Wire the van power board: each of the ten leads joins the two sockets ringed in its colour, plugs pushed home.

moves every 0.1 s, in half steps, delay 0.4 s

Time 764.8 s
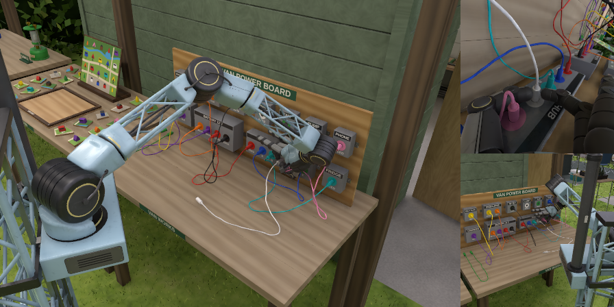C533 R553721573458562567450423540014t500480658i530621660m500518660r470621660e482620535

R428490409t500494500m500504500e470458503
R431480401497498500500t500496500
R440468395
R444460394497496500500
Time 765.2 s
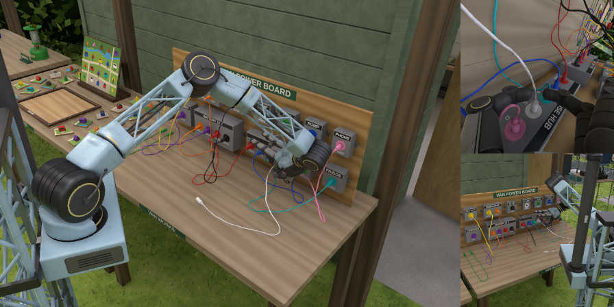C533 R544721563458561567450423539017t500478658i530624657m500519660r470624658e479615535

R439462404492482494500e473456495
R427468423487466485500e451462515
R418486458483450475500e423468535
R416504488482440468500e403462537
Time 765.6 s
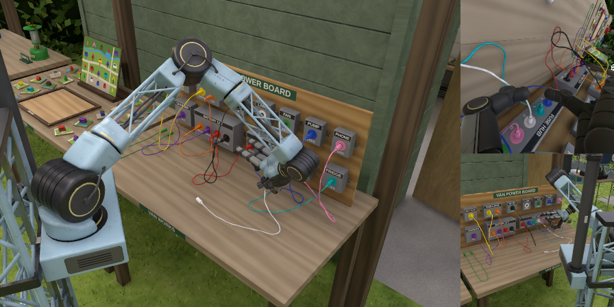C533 R530716543459562567449424540025t500474657i530625657m500523660r470624658e474605534

R419514509483436464500e396444522
R423516519486436464500e400422497
R424516521492438461500e397428494
R425518522496438460500e387444503
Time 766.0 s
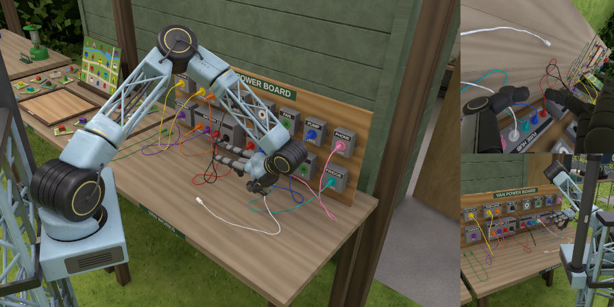C533 R515711529454573550430435530026t500474657i530625657m500523660r470624657e464596536

R424522523502438460500e385456505
R423526522505438461500
R425538519509442465500
R430550518510448469500
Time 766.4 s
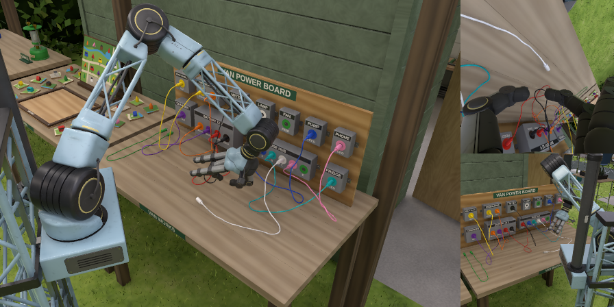C533 R499715532460588525409459496026t500474657i530625657m500523660r470624657e443582537

R448562515508466479500
R467564508505484490500
R484554504
R494540503e509528524
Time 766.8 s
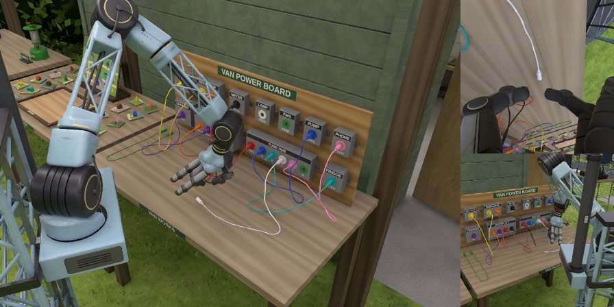C533 R483722536476596516412486454026t500474657i530625657m500523660r470624657e421573537

R497522500
hold
hold
hold
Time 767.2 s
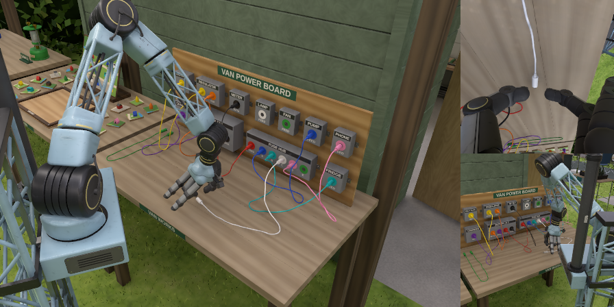C533 R477735538481597516418493444026t500474657i530625657m500523660r470624657e419576539

R500510503
R500522506
R500530506499498499500
R500532506
